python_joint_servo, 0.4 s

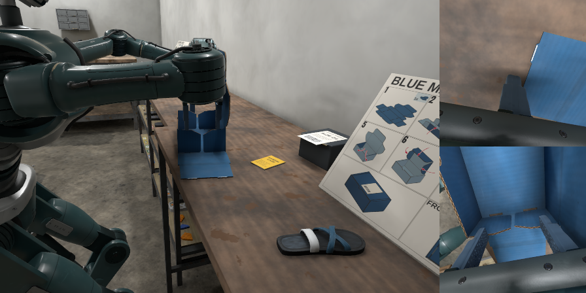R joints 95 21 -87 93 96 -95 -6, 448 -39 87, -1 0 -100, 98 -19 -1, 80. L joints 106 47 -121 76 104 -75 11, 540 347 12, 0 2 -100, -23 -97 -2, 0. Torso joints 307. Base. Camera 181 -793 339, 37 85 -37, 92 -39 2
right.servo_j([1.659, 0.359, -1.519, 1.631, 1.667, -1.650, -0.099])
right.gripper.move(0.080)
left.servo_j([1.849, 0.821, -2.109, 1.330, 1.822, -1.307, 0.198])
left.gripper.move(0.000)
torso.move(0.307)
base.move(0.000, 0.000, 0.000)

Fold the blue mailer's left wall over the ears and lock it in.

right.servo_j([1.642, 0.361, -1.533, 1.634, 1.657, -1.637, -0.095])
left.servo_j([1.836, 0.788, -2.086, 1.304, 1.840, -1.313, 0.168])
torso.move(0.306)
